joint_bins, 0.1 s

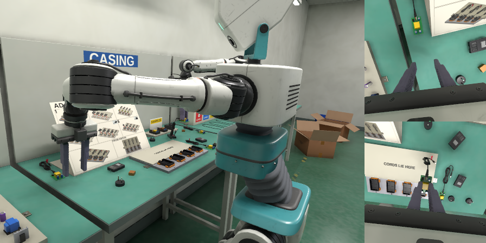R joints 112 40 -107 98 -73 86 55, 471 -190 973, 0 0 -100, 0 -100 0, 17. L joints 101 64 -111 93 -89 72 -156, 509 392 869, 14 -1 -99, -8 -100 0, 51. Torso joints 332. Base. Camera -201 782 1227, 56 -80 -23, -81 -58 5

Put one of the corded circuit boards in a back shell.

125 132 126 139 123 123 135 24 128 128 128 128 128 128 128 102 128 128 128 128
